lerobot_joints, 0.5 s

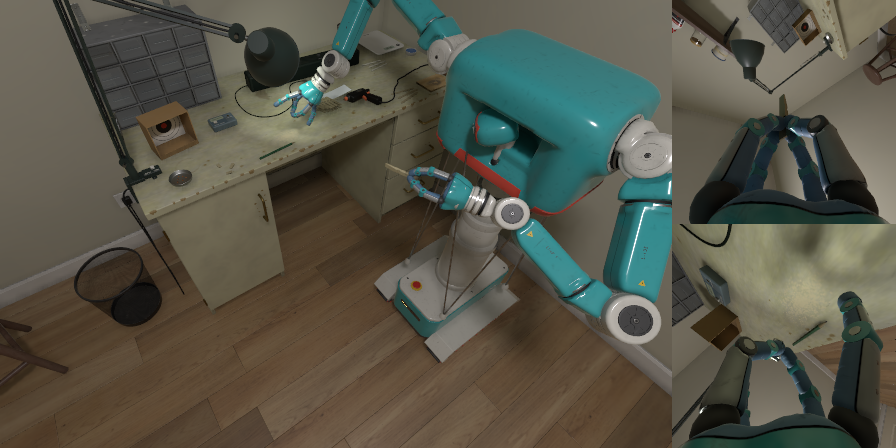R joints 10 119 -48 122 17 -25 11, 392 -586 843, 66 -24 -72, 24 97 -10, 0, tips 0 -8 120, 75 0 122, 0 2 120, -75 0 122. L joints 39 39 -48 134 8 -28 50, 401 -14 994, 48 -87 7, -3 -10 -99, 3, tips 0 8 123, 5 0 122, 0 -9 123, -5 0 123. Torso joints 357. Camera 881 372 1540, -37 -52 -77, -82 57 1
{"right_j1.pos": 9.6, "right_j2.pos": 119.3, "right_j3.pos": -47.7, "right_j4.pos": 122.3, "right_j5.pos": 16.6, "right_j6.pos": -24.7, "right_j7.pos": 11.4, "right_grip.pos": 0, "right_thumb_x.pos": 0.0, "right_thumb_y.pos": -8.1, "right_thumb_z.pos": 119.8, "right_index_x.pos": 74.9, "right_index_y.pos": 0.0, "right_index_z.pos": 121.8, "right_middle_x.pos": 0.0, "right_middle_y.pos": 2.4, "right_middle_z.pos": 120.0, "right_ring_x.pos": -75.1, "right_ring_y.pos": 0.0, "right_ring_z.pos": 122.3, "left_j1.pos": 38.8, "left_j2.pos": 39.1, "left_j3.pos": -48.3, "left_j4.pos": 133.6, "left_j5.pos": 7.5, "left_j6.pos": -27.7, "left_j7.pos": 50.3, "left_grip.pos": 3, "left_thumb_x.pos": 0.0, "left_thumb_y.pos": 8.1, "left_thumb_z.pos": 122.6, "left_index_x.pos": 5.4, "left_index_y.pos": 0.0, "left_index_z.pos": 122.2, "left_middle_x.pos": 0.0, "left_middle_y.pos": -8.7, "left_middle_z.pos": 123.0, "left_ring_x.pos": -5.2, "left_ring_y.pos": 0.0, "left_ring_z.pos": 123.0, "t1.pos": 356.8}

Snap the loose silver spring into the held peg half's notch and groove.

{"right_j1.pos": 5.0, "right_j2.pos": 113.0, "right_j3.pos": -37.5, "right_j4.pos": 117.2, "right_j5.pos": 50.6, "right_j6.pos": -44.4, "right_j7.pos": -26.6, "right_grip.pos": 0, "right_thumb_x.pos": 0.0, "right_thumb_y.pos": -6.7, "right_thumb_z.pos": 119.1, "right_index_x.pos": 75.3, "right_index_y.pos": 0.0, "right_index_z.pos": 121.8, "right_middle_x.pos": 0.0, "right_middle_y.pos": -1.6, "right_middle_z.pos": 117.7, "right_ring_x.pos": -74.4, "right_ring_y.pos": 0.0, "right_ring_z.pos": 122.0, "left_j1.pos": 39.0, "left_j2.pos": 39.1, "left_j3.pos": -48.2, "left_j4.pos": 133.7, "left_j5.pos": 7.7, "left_j6.pos": -27.9, "left_j7.pos": 50.4, "left_grip.pos": 0, "left_thumb_x.pos": 0.0, "left_thumb_y.pos": -15.0, "left_thumb_z.pos": 105.5, "left_index_x.pos": -24.6, "left_index_y.pos": -5.0, "left_index_z.pos": 95.3, "left_middle_x.pos": 0.0, "left_middle_y.pos": 28.2, "left_middle_z.pos": 88.0, "left_ring_x.pos": 29.8, "left_ring_y.pos": -4.0, "left_ring_z.pos": 88.0, "t1.pos": 355.4}
